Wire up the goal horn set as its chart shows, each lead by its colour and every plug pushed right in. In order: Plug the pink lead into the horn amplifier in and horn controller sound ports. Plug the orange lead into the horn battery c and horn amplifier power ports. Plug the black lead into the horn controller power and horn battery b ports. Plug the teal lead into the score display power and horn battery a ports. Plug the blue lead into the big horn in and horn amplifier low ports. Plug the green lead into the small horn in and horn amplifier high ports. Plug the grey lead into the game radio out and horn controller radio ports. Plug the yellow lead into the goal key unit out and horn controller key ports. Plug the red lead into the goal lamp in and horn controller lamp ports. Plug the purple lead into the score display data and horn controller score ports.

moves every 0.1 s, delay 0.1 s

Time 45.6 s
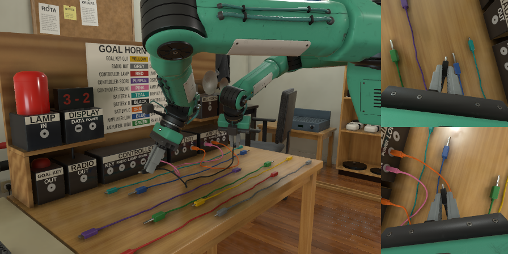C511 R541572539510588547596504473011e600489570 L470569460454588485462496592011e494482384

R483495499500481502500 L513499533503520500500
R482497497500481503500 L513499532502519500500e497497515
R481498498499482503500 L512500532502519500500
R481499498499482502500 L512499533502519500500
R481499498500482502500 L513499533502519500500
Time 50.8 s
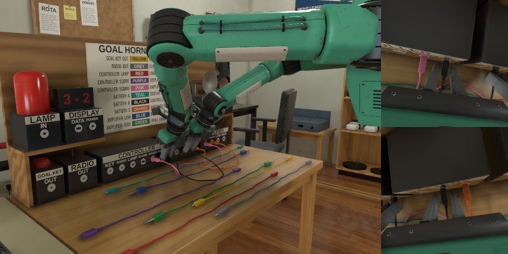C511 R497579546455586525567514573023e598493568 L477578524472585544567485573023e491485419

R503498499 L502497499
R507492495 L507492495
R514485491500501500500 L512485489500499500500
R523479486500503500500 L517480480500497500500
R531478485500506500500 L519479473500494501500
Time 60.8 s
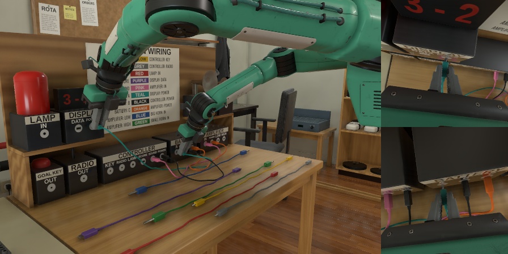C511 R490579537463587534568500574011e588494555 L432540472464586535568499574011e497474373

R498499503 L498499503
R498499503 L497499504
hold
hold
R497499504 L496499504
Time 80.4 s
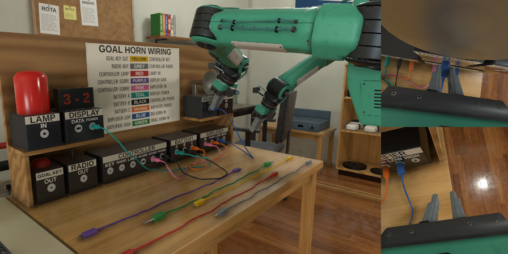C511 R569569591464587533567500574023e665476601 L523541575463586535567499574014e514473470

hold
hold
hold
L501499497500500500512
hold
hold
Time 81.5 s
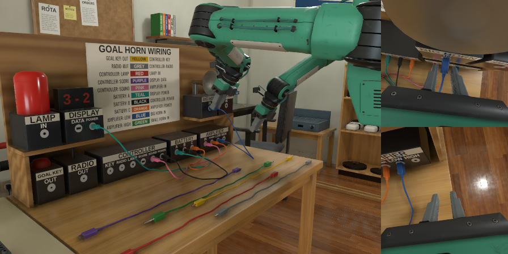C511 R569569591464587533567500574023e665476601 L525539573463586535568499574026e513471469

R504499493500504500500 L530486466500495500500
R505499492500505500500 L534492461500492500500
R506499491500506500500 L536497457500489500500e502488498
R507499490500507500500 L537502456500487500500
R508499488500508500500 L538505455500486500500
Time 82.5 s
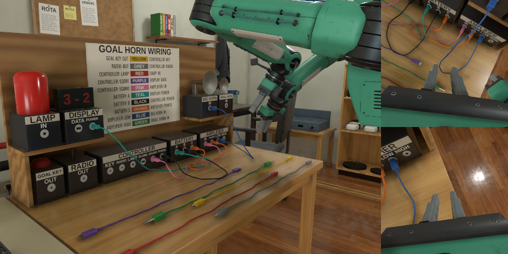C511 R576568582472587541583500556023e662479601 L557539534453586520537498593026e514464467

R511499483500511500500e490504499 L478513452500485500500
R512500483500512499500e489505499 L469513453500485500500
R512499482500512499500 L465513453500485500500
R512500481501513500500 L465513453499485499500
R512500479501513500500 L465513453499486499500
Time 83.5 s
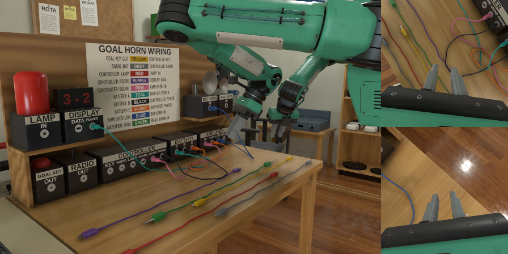C511 R587569563493587549599500514023e648484599 L528553487450587493485499599026e494472430

R495500476500515500500 L467512454500486500500
R491500476500516499500 L467512454500486500500
R488500476500516499500 L466512454499485500500
R486500476500517500500 L466512455499485500500
R486501476500517500500e467507483 L467512455500486500500e506505450
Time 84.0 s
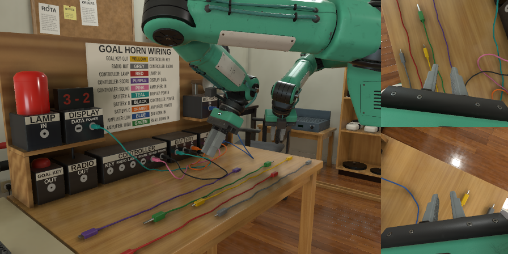C511 R584569551508587549599499486023e632491593 L509560463454587480460500592026e491475401

R487502476500517500500e465498481 L468513455500486501500e508508453
R487503475500517500500e464492479 L468513456500486501500e510515451
R486506475500518500500e466491478 L469516457499486500500e512519455
R486509476500518500500e471501479 L471517460499487500500e511513466
R488512477500518501500 L475519465500488500500e509507477
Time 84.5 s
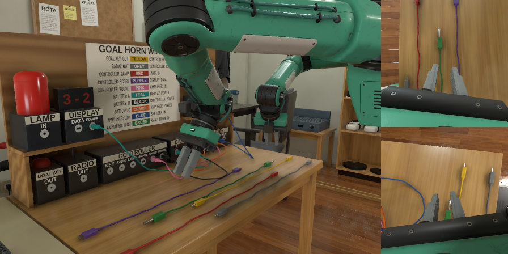C511 R576571538523587545590499456023e614490583 L491568440461587469438500578026e496481375

R490513480500516501500 L480517472500489501500
R492511484500513500500e491511492 L485514479500492501500e506513486
R495507489500509500500e491509491 L491509486500495500500e505513490
R498503494e496505496 L497504493
L500500499
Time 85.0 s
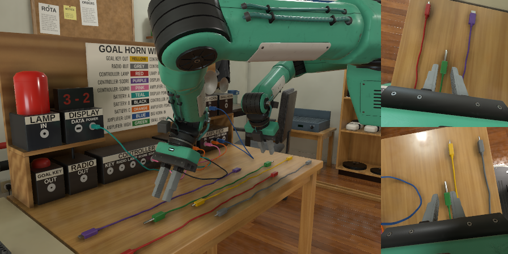C511 R570577528533586538575500434023e606496575 L481577427467587463425500567026e500486364

R501499501
hold
hold
hold
R502499500 L502499502
R502499501
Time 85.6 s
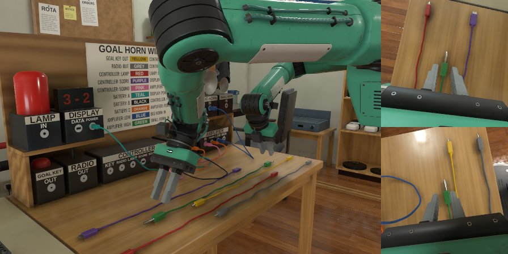C511 R570577528533586538575500434023e605496575 L480577426467587463425500567026e500486364

hold
L502498500
hold
R501500500 L501499500
R502505499500501500500 L500505500500499501500
R502512498500502500500 L500511499
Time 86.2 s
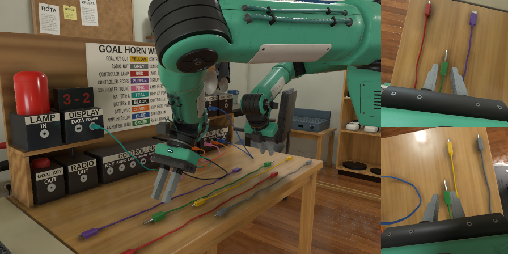C511 R570577528533586538575500434023e606496575 L481577427467587463425500566026e500486365

R501516497500503500500 L499515498500499500500
R501517498 L499516498500498500500
R502515499 L500514499
R502512499 L501512500
R501509500500501501500 L502509500
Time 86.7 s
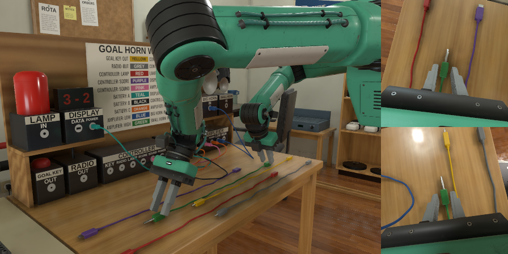C511 R570585527535586537573500431023e605501574 L480585426468587462424500564026e499489367

R501507500 L502506500
R501504500 L501503500
hold
hold
R501500500500500500477 L501501500500500500474
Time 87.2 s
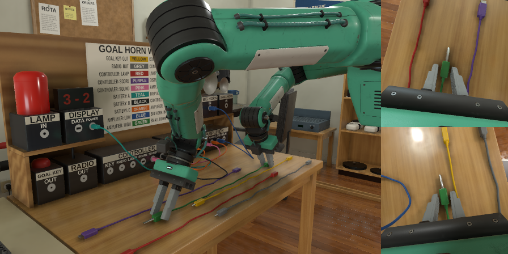C511 R570588527535586536572500431023e605503573 L480587426468587462424500564026e499490369

hold
hold
hold
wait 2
R501495500 L503496499
R500489499500499500500 L503491499
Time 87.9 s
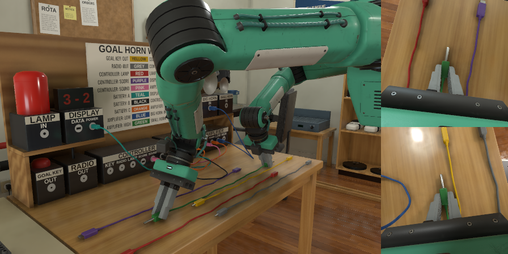C511 R570588527535586536572500431014e605503573 L480587427467587462423499564014e498490369

R497483499500498500500 L502484501500501500500
R495480500500497500500 L502480504500502500500
R491481504500495500500 L498479508500504500500
R488483508500493500500 L494480513499506500500
R485485511500491500500 L489481517500509500500
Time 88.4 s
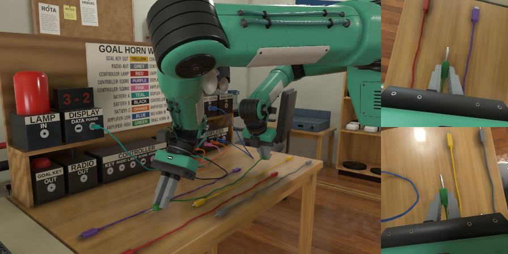C511 R567580527533586538575500434014e604498573 L480580428467587463426500567014e499488366

R483485512500490500500 L486482520500511500500
R485484511500490500500 L489482521500512500500
R490483509500489500500 L496482523500512500500e494492512
R499483507500489501500 L506485525500511500500e495492516
R508483504500490501500 L516489527500511500500e493494520
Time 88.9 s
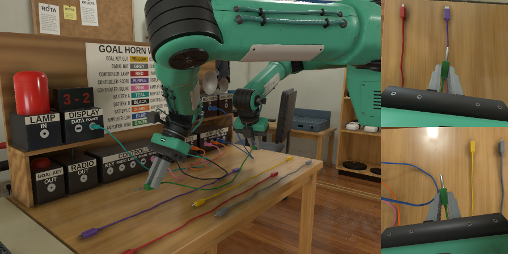C511 R560572533526586543586499448014e603491573 L474571438460587470440500580014e498485370

R516484503500490500500 L525493529500510500500
R521484503500490500500 L530496531501510501500
R522486507500490500500 L532498532500510500500
R522487512500490500500 L533499532500510500500
R520487516500490499500 L534499533500510500500
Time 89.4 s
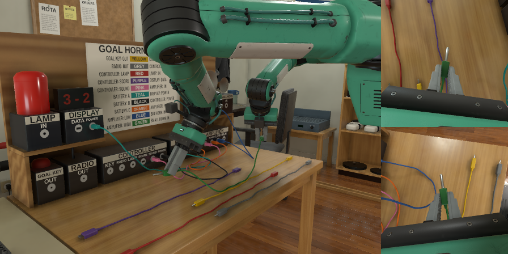C511 R567565535517587547594500465014e609484579 L486568453455586478456500590014e494484382

R519487519500490499500 L535499534501510500500e493501540
R518486520500489500500 L535499535501511500500e494501542
R518487520500489500500 L535499535500511500500e496502545
R519487519500490500500 L536499535500511500500e498504546
R518486520500490500500 L537499536500511500500
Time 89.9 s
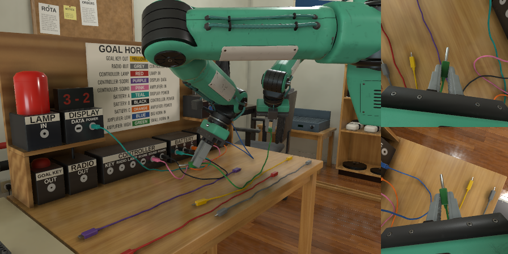C511 R576558544508587549599500484014e621476587 L504568471451586487473500596014e491485402

R518487520500490500500 L537499536501511500500
R518487520500490500500 L537499537501511500500
R517487519500490500500 L537499537500511500500
R515486520500490500500 L538499538500512500500
R511487522500490500500 L539499538500512500500
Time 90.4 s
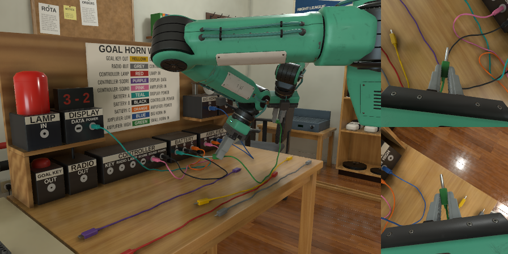C511 R585552555499587550600500503014e639470595 L523568490450586497493499600014e493487427

R506487524500490500500 L539499538501512500500
R502487524500489500500 L540500538501512500500
R498486525501489500500 L539500539501512500500
R497486525501490500500 L539499539500512500500
R496486525500490500500 L539499540500512500500
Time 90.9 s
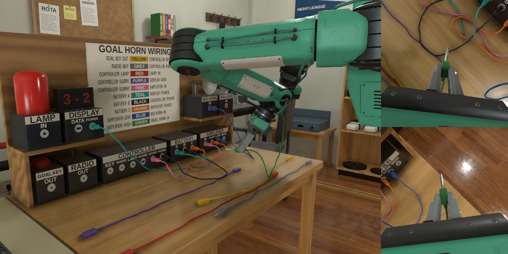C511 R587545567489587548598500522014e658465599 L543568510450586508514499599014e502490452

R496487525500489500500e528494501 L539499541501513500500
R495487525500489500500 L539499542501513500500
R495486524500490500500 L539499542501513500500
R495486524500490500500 L538500542501513500500
R495486524501490500500 L534499542501513500500
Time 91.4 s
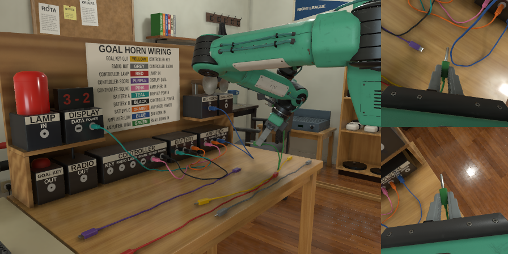C511 R585539581481587545592500539014e673463599 L564568532453586519536499593014e516492473

R496486524501489500500 L527499543500513499500
R496486524500489500500 L511499544500513499500
R495487524500490501500 L495499544501513500500
R495490524500490501500 L479499545501512500500
R495494523500490500500 L468500545500510500500
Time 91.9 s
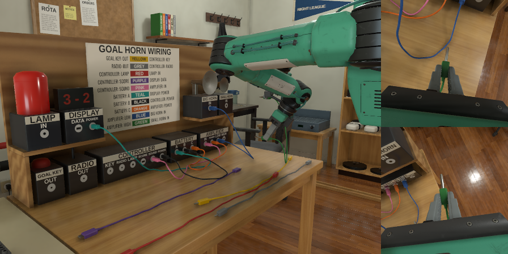C511 R583532595472587541583500556014e684463599 L574568555458586529556499583014e528491484

R496500522500491500500 L462502545500508500500
R497505521500491500500e506502499 L463505543501506500500
R497508518500492500500e504503500 L466510538501504500500
R497507516501493500500 L470514533
R498507513501494500500 L476515525501501500500
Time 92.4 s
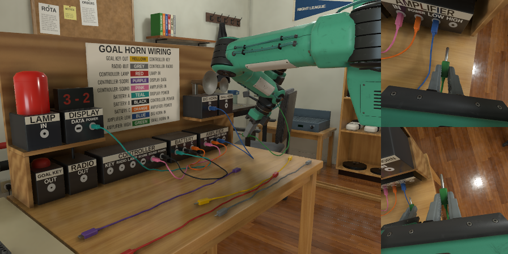C511 R581533607466587535572500569014e690465598 L557571578463586535567499575014e529493486

R499506509500495500500 L482512517
R500503504 L489507508
hold
R500498498
hold
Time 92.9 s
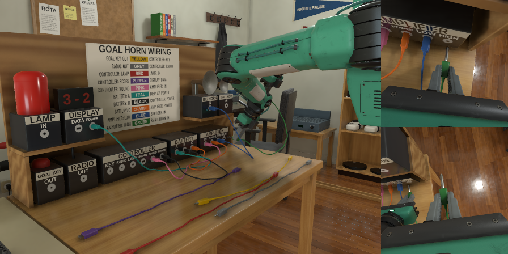C511 R580536611463587533567500574014e691467599 L550576587463586536567498574014e533497488

hold
hold
R500499498 L499499498
R499498497
hold
L500498498
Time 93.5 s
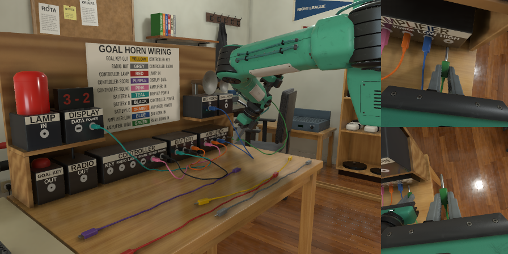C511 R580536611464587533567500574014e690467599 L549576587463586536567498574014e533497487

hold
hold
L497502502
L494505504
L494506504
L495503503
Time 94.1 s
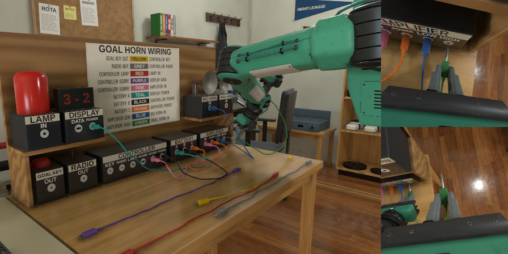C511 R580536611464587533567500574014e690467599 L548577588463586536567498574014e533498488

L496501502
L496500502
L497500502
L497499501
L498498501
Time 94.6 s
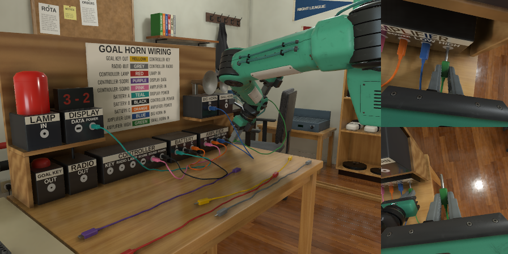C511 R580536611464587533567500574014e690467599 L546579590463586536567498574014e535500488

L498498501
L499499500
hold
hold
L496498502
L492498506
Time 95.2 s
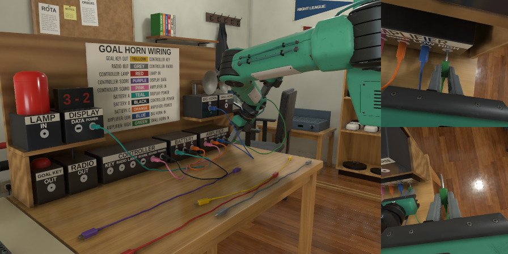C511 R580536611464587533567500574014e690467599 L545579591463586536567498574014e535500489

L490499508
L489499509
L489499509500501501500
L486499511
L489499509
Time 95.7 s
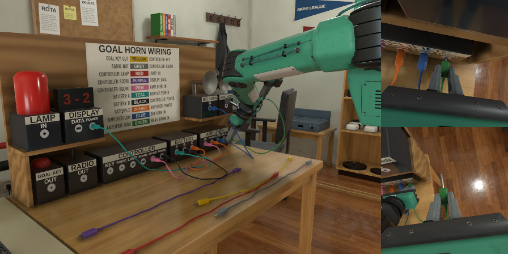C511 R580536610463587533567500574014e690467599 L542579594463586534567499574014e538501490

hold
L496499502
L499499500
L500499499
L501499498
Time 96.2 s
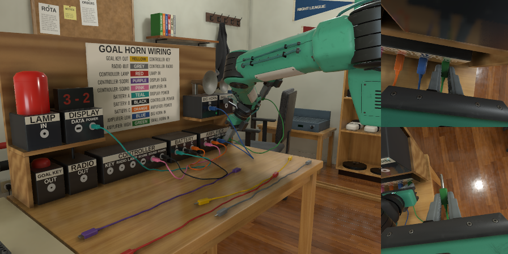C511 R580536611464587533567500574014e690467599 L540579594463586534567499574014e538501490

L501499498501500500500
hold
hold
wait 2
L502499498500500500512
hold
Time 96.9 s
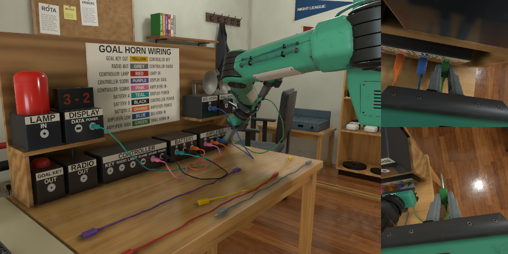C511 R580536611464587533567500574014e690467599 L540579594463586535567499574014e537501490

L501498498
hold
L500498497
L506496492
L514493486
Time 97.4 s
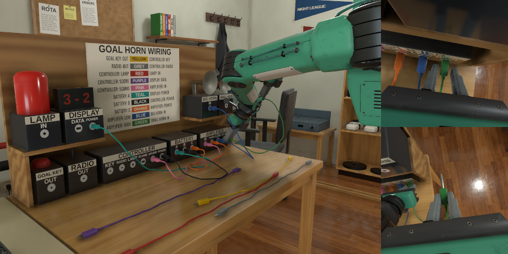C511 R580536611464587533567500574014e690467599 L541579594463586535567499574026e537501490

L522489479
L526487475501500500483
L528487472
R499499497 L529487471500500500494
R496499494 L528488468
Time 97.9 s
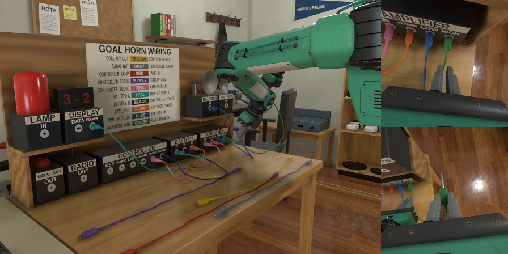C511 R580536611464587533567500574014e690467599 L553573583463586536568498574004e531495487

R491499488 L526488464499500500505
R483499480 L523491459
R475499472 L519493455500499500511e486497488
R470500467 L516494452
R468500465 L514495450500500500506
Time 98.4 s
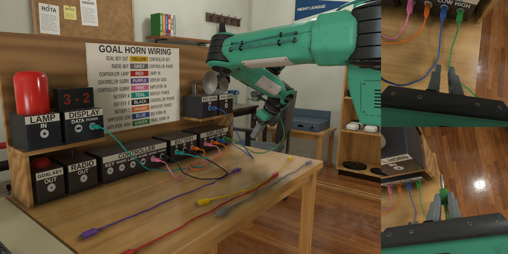C511 R572536602464587533568500574014e682465599 L565569563463586536567499574015e525490482

R469501465 L513496449
R471500469e460495496 L510496451500500500503
R475501477 L502497453
R479502486 L493498457
R485504495 L485498461
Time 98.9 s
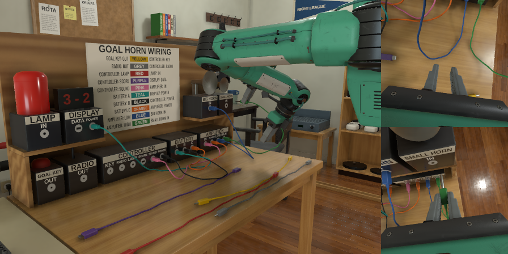C511 R557537588464587533568500574014e662462598 L569567538463585536568498573024e517488474

R489505501 L481499465
R492504503 L481499470
R494503502 L485500477
R497501501 L492499486
hold
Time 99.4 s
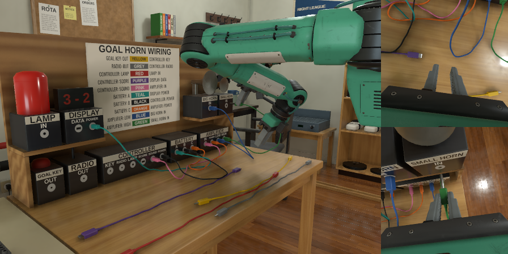C511 R551540589464587533568500574014e656464598 L561567523463586536568498574024e507485462

L500499499
hold
hold
hold
R497501501
R494504503
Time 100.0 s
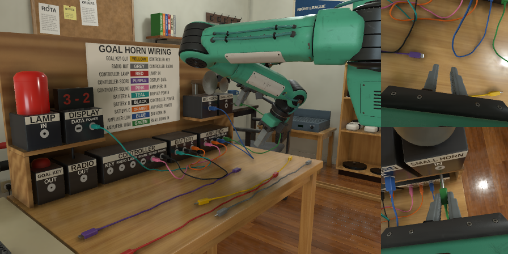C511 R551540589464587533567500574014e656464598 L561567523463586536568499574024e507485461

R493505503
R495503503
R496501502
R497500502
R497500502
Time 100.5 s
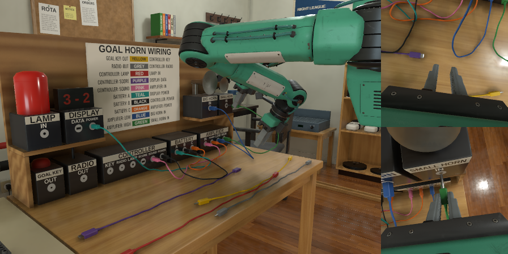C511 R548542591464587533567500574014e653465598 L561567523463586536568499574024e507485461

R498500501
R498499501
R498498501
hold
hold
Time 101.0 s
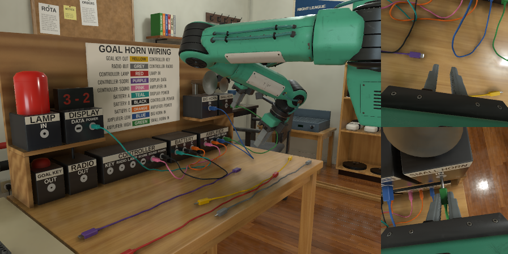C511 R547542593464587533567500574014e652466598 L561567523463586536568499574024e507485461

hold
R496498502
R492499506
R489499508
R488499509
R488499509
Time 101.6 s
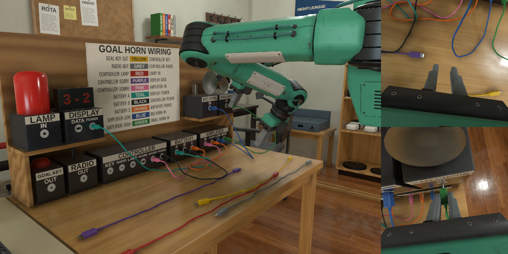C511 R545542595464587533568500574014e650466597 L561567523463586536568499574024e507485461

R487499511
R490499509
R494499505
R496499503e498497499
R499499500e501497500
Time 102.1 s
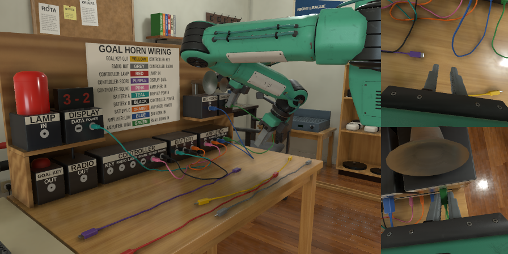C511 R543542597465588532568500574014e648467597 L561567523463586536568499574024e507485461

R500499499
R501499498
hold
hold
R501498498500500500512
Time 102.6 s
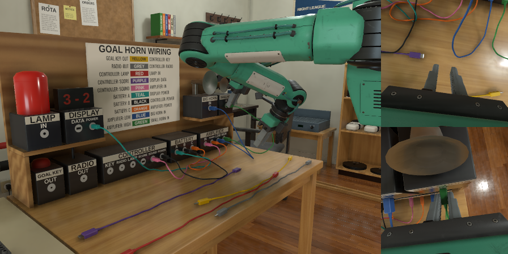C511 R543542597464587533568500574014e649466597 L560567523463586536568499574024e507485461

hold
hold
R500499498
R501498497 L500499497500499500500
R507493493 L499500491500496500500
R514486487 L499500484500493500497
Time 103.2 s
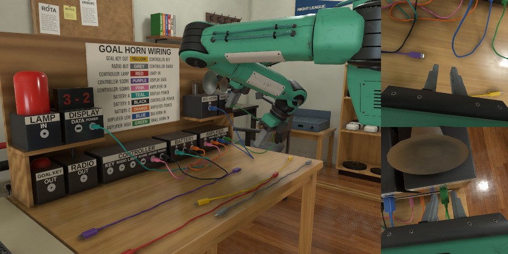C511 R543542596464587533568500574026e649465597 L561567523462586536567499574024e507485461

R524483480 L499500478500490500500
R532484474500502500496 L499500474500487500500
R539490470500505500500 L499500474500484500500
R543496468501508500500e518494501 L498500476500483500500
R546504467500512500500e513495500 L498501478500483500500
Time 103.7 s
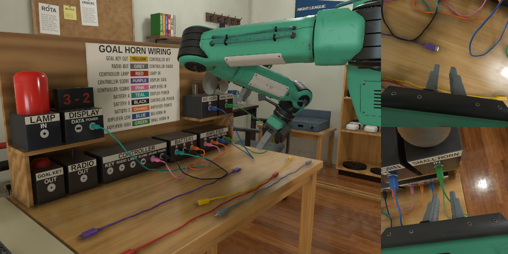C511 R556535586464587534570500572022e659462598 L560567512457586527551499586021e506488459

R546510467500515500500 L499501479500483500500
R544516468500517499500 L499500480500483500500
R544521469500518499500 L498500480500483500500
R542523473500519499500 L498500481500484500500e501499501
R543524477500520500500 L499500482500483500500e503489506
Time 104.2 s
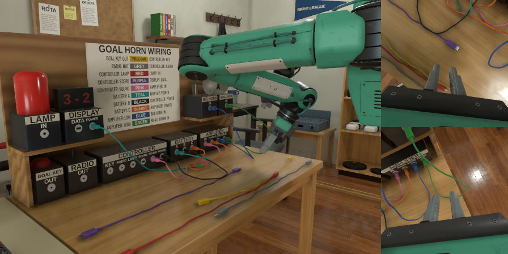C511 R579541570474587542586500551022e663463599 L559568502451586513523499597021e505494458

R542522486500521500500 L500499483500483500500e503484507
R543521494500521500500 L500500483499483500500e502487505
R542520502500520499500 L499501484500484500500e502495502
R541520506500520499500 L499503484500483500500e501497501
R540519508500521500500 L499505485500483500500e501494502
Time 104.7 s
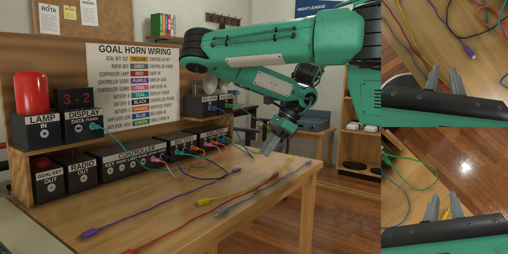C511 R601553564491587549598500517022e663471600 L558568494450586497493499600021e507489461

R539518508500521500500 L500505486500483500500e501498501
R539517509500520499500 L500506486500484500500
R537517508500520499500 L500507486500484500500
R536517507501520500500 L500507486500483500500
R535516507501520500500 L500506487500483500500
